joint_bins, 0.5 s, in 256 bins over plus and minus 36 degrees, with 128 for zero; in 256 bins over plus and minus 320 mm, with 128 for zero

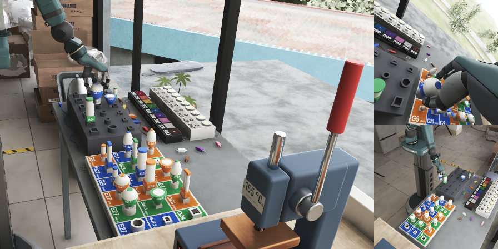R joints -72 32 123 -13 0, 199 487 278, 0 0 -100, 30 95 0, 27, tips 15 17 124, 15 74 125, 6 44 63. Torso joints 937. Base. Camera 1528 199 787, -81 41 -42, 41 91 10

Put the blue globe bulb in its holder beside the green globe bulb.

128 128 128 128 128 33 128 128 128 128 128 128 128 128 128 128 189 128 128
